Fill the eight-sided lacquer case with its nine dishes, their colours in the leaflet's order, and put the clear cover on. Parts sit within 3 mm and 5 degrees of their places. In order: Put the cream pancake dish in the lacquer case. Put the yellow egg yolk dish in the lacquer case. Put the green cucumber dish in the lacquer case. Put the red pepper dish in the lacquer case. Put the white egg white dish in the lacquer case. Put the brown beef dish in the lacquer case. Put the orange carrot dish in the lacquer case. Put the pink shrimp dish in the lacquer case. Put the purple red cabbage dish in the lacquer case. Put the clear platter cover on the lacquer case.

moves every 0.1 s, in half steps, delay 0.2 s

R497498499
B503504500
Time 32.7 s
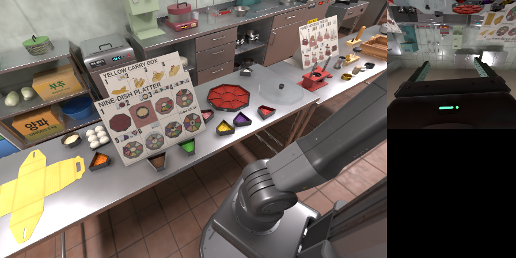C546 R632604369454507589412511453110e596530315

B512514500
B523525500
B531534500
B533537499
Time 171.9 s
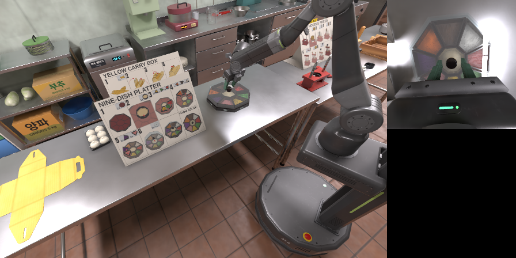C546 R543649475486596526587500549046e601534410

R521388483500500500540
R532390473500500500540
R547404459500500500540
R558424450500500500524
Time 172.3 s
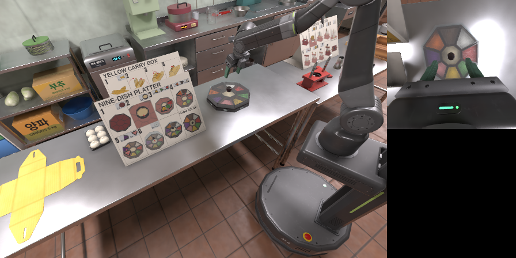C546 R546627472486596526587500549080e611527403

R559452449
R553474454
R539490465
R524496477
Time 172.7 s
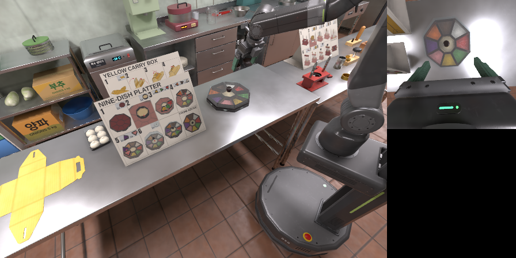C546 R557613462485595526587500549110e628520392

R513500489
hold
hold
hold
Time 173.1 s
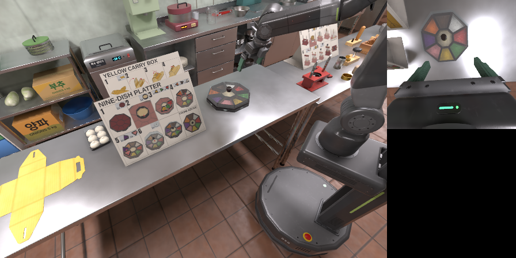C546 R562612458485595526587500549110e634518388

hold
hold
hold
hold
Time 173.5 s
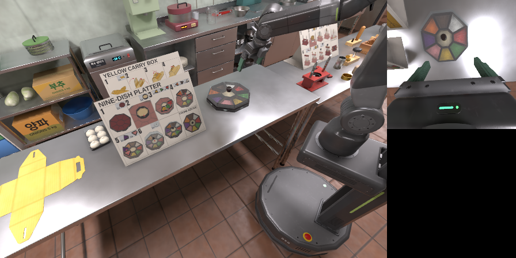C546 R562612458485596526587500549110e634518388

hold
hold
hold
hold
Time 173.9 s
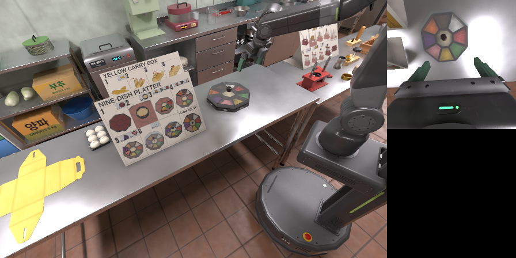C546 R562612458485596526587500549110e634518388

done
